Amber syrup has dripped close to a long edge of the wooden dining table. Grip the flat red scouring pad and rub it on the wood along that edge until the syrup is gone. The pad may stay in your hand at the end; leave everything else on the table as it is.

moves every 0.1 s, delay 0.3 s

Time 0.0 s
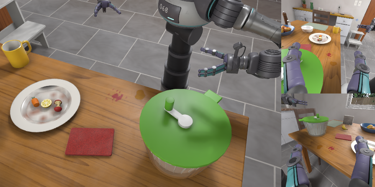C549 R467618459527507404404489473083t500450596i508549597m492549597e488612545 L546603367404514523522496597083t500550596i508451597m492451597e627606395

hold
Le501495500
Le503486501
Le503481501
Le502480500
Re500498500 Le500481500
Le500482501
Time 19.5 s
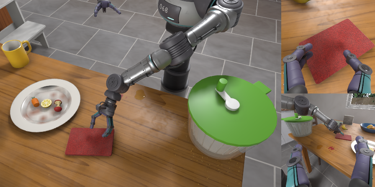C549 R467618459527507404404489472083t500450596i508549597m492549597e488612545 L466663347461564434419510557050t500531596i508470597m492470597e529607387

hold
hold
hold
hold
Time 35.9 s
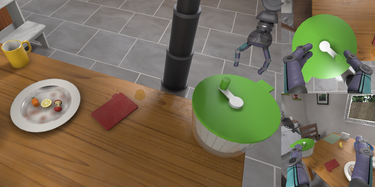C549 R468540459527507404404489472083t500450596i508549597m492549597e488534545 L575599358480587455411504546051t500532596i508470597m492469597e619520382

L505498500499500499500
L501499500
hold
hold
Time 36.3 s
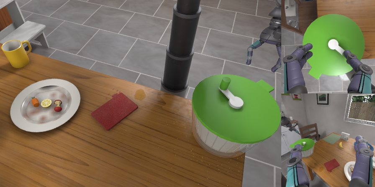C549 R468540459527507404404489472083t500450596i508549597m492549597e488534545 L582597357481587453413508549051t500532596i508470597m492469597e622516386

hold
hold
L503507501t500499500i500502500m500501500
L507516503t500495500i500505500m500505500
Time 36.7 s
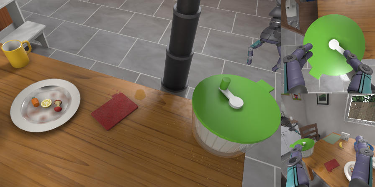C549 R467540459527507404404489472083t500450596i508549597m492549597e488534545 L582597357482586453413508549051t500532596i508470597m492469597e622516386

L510528505t500492500i500508500m500508500
L512538505501500501500t500490500i500511500m500511500
L511544504t500497500i500504500m500504500
L508544503t500485496i500512497m500512497
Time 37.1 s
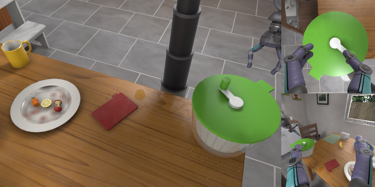C549 R467540459527507404404489472083t500450596i508549597m492549597e488534545 L584602358482586453413508549046t500529596i508472597m492471597e622517385

L504538501t500498500i500502500m500502500
L502530501t500498500i500502500m500502500
L501520502m500499501
L500512501
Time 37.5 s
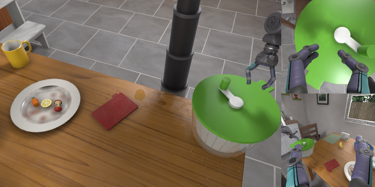C549 R468540459527507404404489472083t500450596i508549597m492549597e488534545 L588620360481587454413507549025t500518595i508482596m492482596e611528376

L500505500500500500500
L500501500
hold
hold
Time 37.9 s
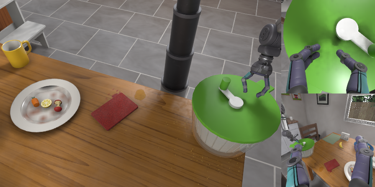C549 R468540459527507404404489472083t500450596i508549597m492549597e488534545 L588628360481586454413507549026t500519596i508482597m492482597e603536373

hold
L500501500
hold
hold
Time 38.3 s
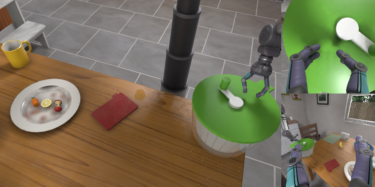C549 R467540459527507404404489472083t500450596i508549597m492549597e488534545 L588628360481586454413507549026t500519596i508482597m492482597e602536373

hold
L500501500
hold
hold
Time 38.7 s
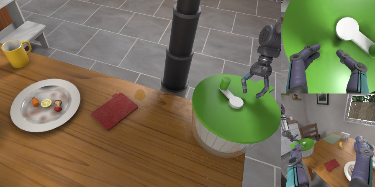C549 R467540459527507404404489472083t500450596i508549597m492549597e488534545 L588628360481586454413507549026t500519596i508482597m492482597e602536373

L500500500
L500501500
hold
hold
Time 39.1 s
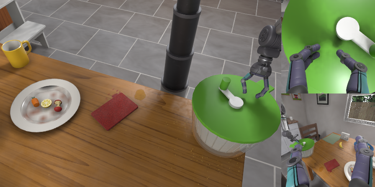C549 R467540459527507404404489472083t500450596i508549597m492549597e488534545 L588629360481586454413507549026t500519596i508482597m492482597e602537373

L500500500
L500501500
hold
hold
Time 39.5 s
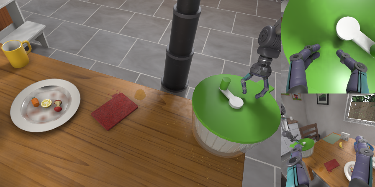C549 R467540459527507404404489472083t500450596i508549597m492549597e488534545 L588629360481586454413507549026t500519596i508482597m492482597e602537373

L500501500
hold
hold
hold
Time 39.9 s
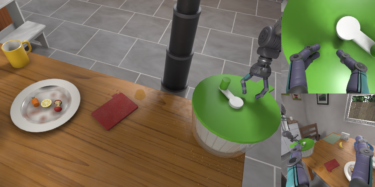C549 R467540459527507404404489472083t500450596i508549597m492549597e488534545 L588629360481586454413507549026t500519596i508482597m492482597e601537373

hold
L500501500
hold
hold
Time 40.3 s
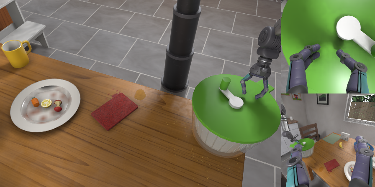C549 R467540459527507404404489472083t500450596i508549597m492549597e488534545 L588630360481586454413507549026t500519596i508482597m492482597e601538373

hold
L501501500499500499500
L501502501498500497500
L500502501498500497500
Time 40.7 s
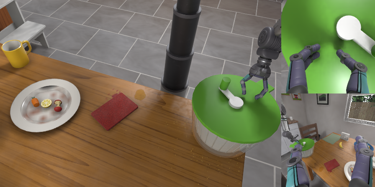C549 R467540459527507404404489472083t500450596i508549597m492549597e488534545 L588630360481586454413507549026t500519596i508482597m492482597e601538372

L499502500499500498500
hold
L500501500
L500502500
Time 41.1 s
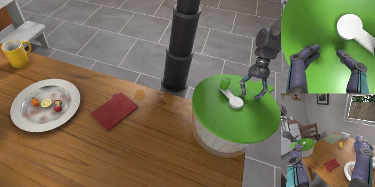C549 R467540459527507404404489472083t500450596i508549597m492549597e488534545 L588631360484586451413511549026t500519596i508482597m492482597e599539372

L500502500
L501502500
L501503500t500500501
L500500500
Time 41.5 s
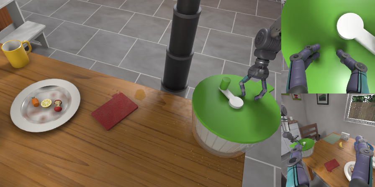C549 R467540459527507404404489472083t500450596i508549597m492549597e488534545 L588631360484586452413511549026t500519595i508482597m492482597e599540372

hold
hold
Lt500501501
hold
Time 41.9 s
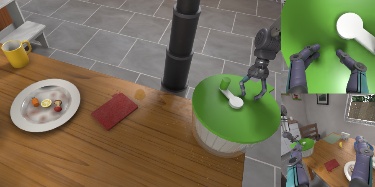C549 R467540459527507404404489472083t500450596i508549597m492549597e488534545 L588631360484586452413511549025t500518596i508482597m492482597e599540372

hold
L501501499
L501502499
L500502499
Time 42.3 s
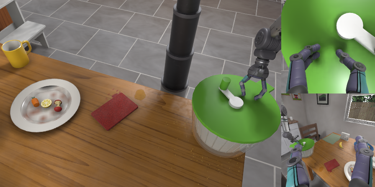C549 R467540459527507404404489472083t500450596i508549597m492549597e488534545 L588631360484586452413511549025t500518596i508482597m492482597e599540372

L498502499t500501500
L496502498
L494502496
L492501495t500504501
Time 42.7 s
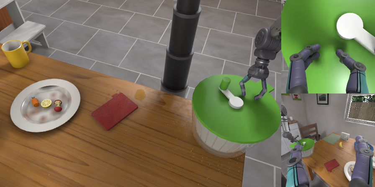C549 R467540459527507404404489472083t500450596i508549597m492549597e488534545 L588631360484586452413511549025t500518596i508482597m492482597e599540372

L489501495
L487501495t500505501
L486501494
L486501494t500506501
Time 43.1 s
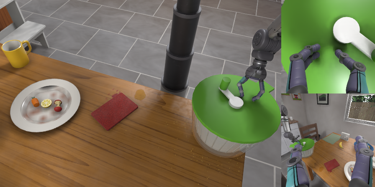C549 R467540459527507404404489472083t500450596i508549597m492549597e488534545 L585631359484586452413511549024t500517595i508482597m492481597e598540372

L485501493t500506502
L485501491t500506502m500501500
L486501491t500506502
L489502493
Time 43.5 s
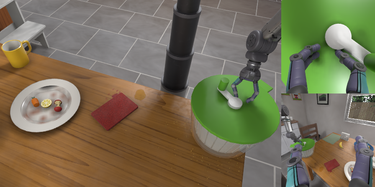C549 R468540459527507404404489472083t500450596i508549597m492549597e488534545 L580632358484586452414511549024t500517595i508482597m492481597e595540371

L491502494
L493502494
L494502494
Lt500498500m500503500
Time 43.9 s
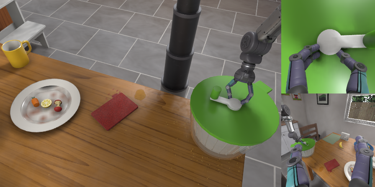C549 R468540459527507404404489472083t500450596i508549597m492549597e488534545 L576631356484586452414511549027t500519596i508480597m492482597e593540370

Lt500492498i500507499m500506499
Lt500490497i500508499m500507498
Lt500489497i500509499
Lt500489497i500510499m500508498
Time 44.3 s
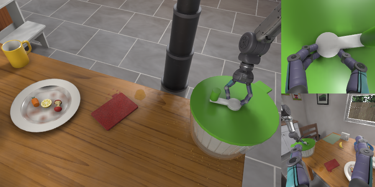C549 R468540459527507404404489472083t500450596i508549597m492549597e488534545 L575631355484586452414512549029t500520596i508478596m492482597e592540370

Lt500488497
hold
hold
hold
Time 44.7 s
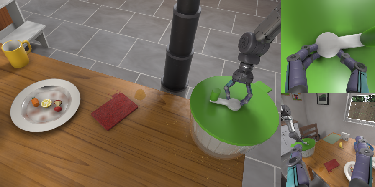C549 R468540459527507404404489472083t500450596i508549597m492549597e488534545 L575631355484586452414512549028t500519596i508478596m492483597e592540370

hold
hold
hold
hold
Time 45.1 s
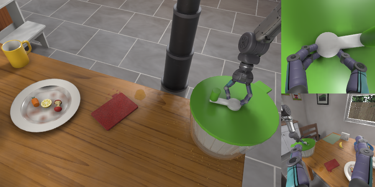C549 R468540459527507404404489472083t500450596i508549597m492549597e488534545 L574631355484586451414512549027t500519596i508478596m492483597e592540370

hold
hold
hold
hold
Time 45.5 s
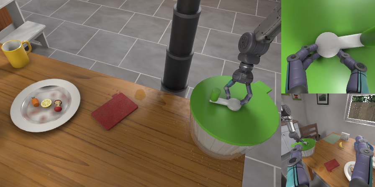C549 R468540459527507404404489472083t500450596i508549597m492549597e488534545 L574631355485586451414512549027t500519596i508478596m492483597e592540370

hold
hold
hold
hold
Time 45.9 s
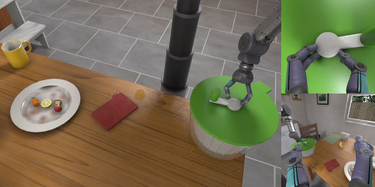C549 R468540459527507404404489472083t500450596i508549597m492549597e488534545 L574631355485586451414512549027t500519596i508478596m492483597e592540370

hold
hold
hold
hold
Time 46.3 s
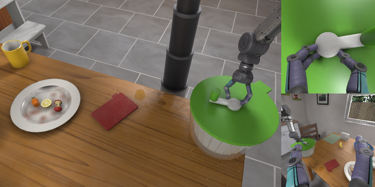C549 R468540459527507404404489472083t500450596i508549597m492549597e488534545 L574631355485586451414512549027t500519596i508478596m492483597e592540370

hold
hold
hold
Lt500488496i500511498m500509497
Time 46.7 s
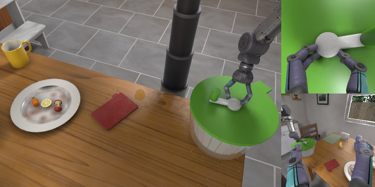C549 R468540459527507404404489472083t500450596i508549597m492549597e488534545 L574631355485586451414512549027t500519596i508478596m492483597e592540370

Lt500487496m500510497
L496502496
L495502495i500512498
L493502495
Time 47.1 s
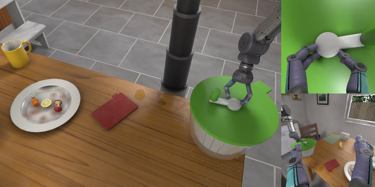C549 R468540459527507404404489472083t500450596i508549597m492549597e488534545 L574631355485586451414512549027t500519596i508478596m492483596e592540370

L492502495
L492502494t500487496i500513498m500512497
L491502494i500514498m500513496
L490502494t500486495i500515498m500514496
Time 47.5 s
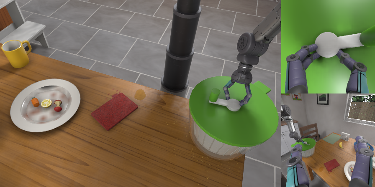C549 R468540459527507404404489472083t500450596i508549597m492549597e488534545 L573631355485586451413512549027t500518596i508477596m492482596e591540370

L490502495
L490502495
L490502495t500488496
L490502495
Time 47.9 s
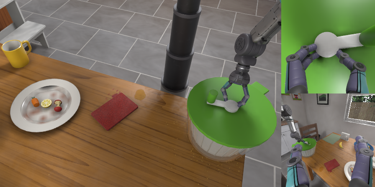C549 R468540459527507404404489472083t500450596i508549597m492549597e488534545 L571631353485586451413512548027t500517595i508477596m492481597e589540369

L490502495
L490502495t500490497i500515498
L490502495
L502501500i500514498
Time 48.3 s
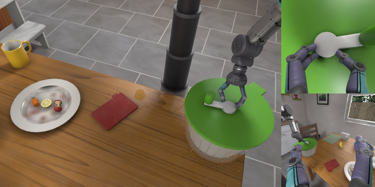C549 R468540459527507404404489472083t500450596i508549597m492549597e488534545 L569631352485586451413513548027t500517595i508476596m492481597e588540369

L504501501
Lt500488496i500516496m500511497
Lt500491498i500511498m500502500
Lt500494498i500509498m500499500
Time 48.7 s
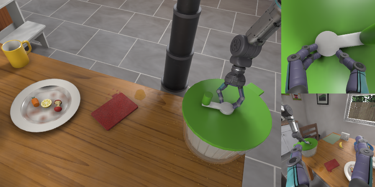C549 R467540459527507404404489473083t500450596i508549597m492549597e488534545 L568631352485586451413512549023t500517596i508479597m492487596e587540369

hold
Li500506499
Lt500495499m500501500
hold
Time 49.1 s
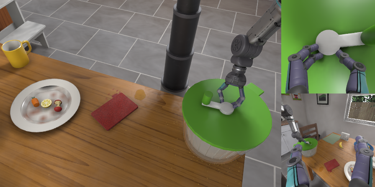C549 R467540459527507404404489472083t500450596i508549597m492549597e488534545 L568631352484586451413512549023t500518596i508479597m492487596e588540369

hold
Lt500496499i500505499
Lm500499500
Lt500497500i500504500
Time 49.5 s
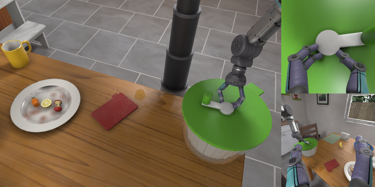C549 R467540459527507404404489472083t500450596i508549597m492549597e488534545 L568631352484586451413512549023t500518596i508479596m492487596e588540369

hold
hold
hold
Lt500498500i500503500m500499501
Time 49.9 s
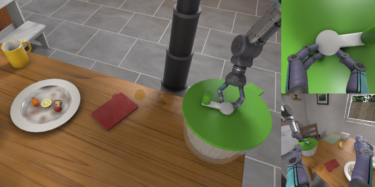C549 R467540459527507404404489472083t500450596i508549597m492549597e488534545 L568631352484586451414512549024t500518596i508479596m492486596e588540369

hold
Lt500499500m500499501
Li500502500m500499500
Lm500499500
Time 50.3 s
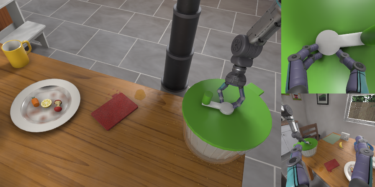C549 R467540459527507404404489472083t500450596i508549597m492549597e488534545 L568631352484586451414512549025t500518596i508479597m492485596e588540369

hold
Lm500499500
Lt500500499
hold
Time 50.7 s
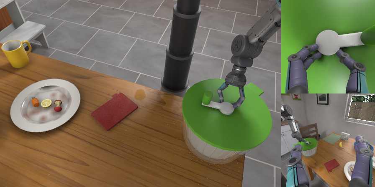C549 R467540459527507404404489472083t500450596i508549597m492549597e488534545 L568631352484586451414511549025t500518596i508479597m492484597e588540369

Lt500499500
Lt500495499i500505499m500503499
Lt500492499i500507499m500505499
hold
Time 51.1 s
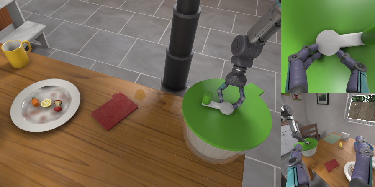C549 R467540459527507404404489472083t500450596i508549597m492549597e488534545 L568631352484586451414512549026t500519596i508479596m492484597e588540369

hold
Lt500494498
Lt500496499i500505500m500500499
Lt500497499i500504500m500499500
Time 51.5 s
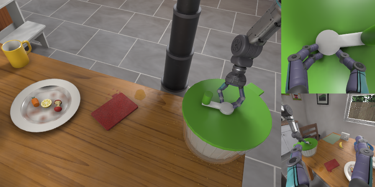C549 R467540459527507404404489472083t500450596i508549597m492549597e488534545 L568631352484586451414512549023t500518596i508479596m492487596e588540369

Lt500498500m500498501
Lt500499500i500503500m500498501
hold
Lm500499500
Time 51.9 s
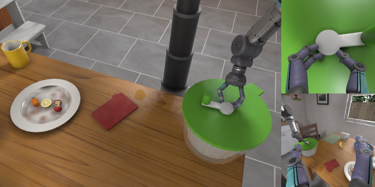C549 R467540459527507404404489472083t500450596i508549597m492549597e488534545 L568631352484586451414512549024t500518596i508479597m492487596e588540369

Lt500499500
Lm500499500
hold
hold
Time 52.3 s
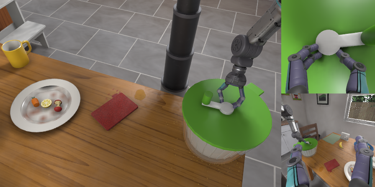C549 R467540459527507404404489472083t500450596i508549597m492549597e488534545 L568631352484586451414512549025t500518596i508479597m492485596e588540369

Lt500498500m500501500
Li500504500
hold
Li500503500
